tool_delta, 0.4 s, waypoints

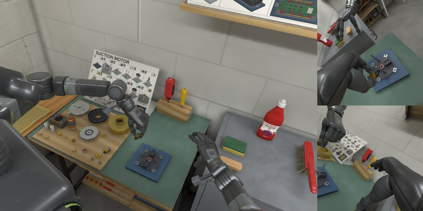R 194 717 579, -23 76 61, -16 -64 75, 96, tips 15 -12 123, 21 106 124, 4 106 125, -13 107 122, -28 104 102. L -42 727 658, 0 100 -1, -90 0 43, 3, tips 16 -34 124, 16 -58 125, 6 -45 63, -10 -43 56, -22 -41 51. Base. Camera 868, 4 64 77, 100 -7 0

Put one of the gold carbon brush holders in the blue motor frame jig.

R500500500500500500500t500500500r500500500 L478432546500499500497t501489497i501510497m500500500r500500500l501501501 B500500500
